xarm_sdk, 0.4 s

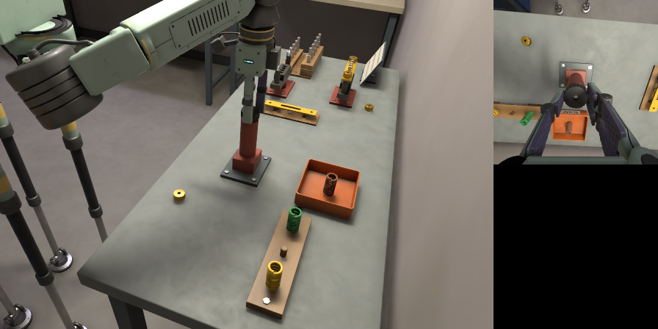R 686 -4 1012, 0 0 -100, 7 100 0, 38. Base. Camera 799 -657 1394, -13 77 -63, 98 21 5
arm.set_servo_cartesian([686.1, -4.3, 1011.8, 179.8, 0.0, 176.0])
arm.set_gripper_position(270)
base.move(0.0, 0.0, 0.0)

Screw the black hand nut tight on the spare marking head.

arm.set_servo_cartesian([685.9, -4.3, 1011.7, 179.8, 0.0, 157.1])
arm.set_gripper_position(206)
base.move(0.2, -0.1, 0.0)
